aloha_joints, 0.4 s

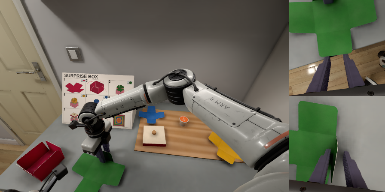R joints 90 11 -111 77 -85 70 -161, 495 -35 17, 0 0 -100, 71 -70 0, 31. L joints 89 40 -117 128 55 -56 55, 374 85 16, 24 -24 -94, -71 -71 0, 30. Torso joints 360. Base. Camera 147 -44 548, 72 -41 -56, -50 -87 0
[1.561, 0.691, -2.044, 2.229, 0.954, -0.980, 0.957, 0.24, 1.571, 0.195, -1.930, 1.343, -1.485, 1.222, -2.802, 0.24, 0.360, 0.000, 0.000, 0.000]

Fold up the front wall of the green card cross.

[1.580, 0.701, -2.024, 2.245, 0.911, -0.957, 0.986, 0.24, 1.554, 0.192, -1.937, 1.331, -1.495, 1.208, -2.804, 0.24, 0.362, 0.000, 0.000, 0.000]
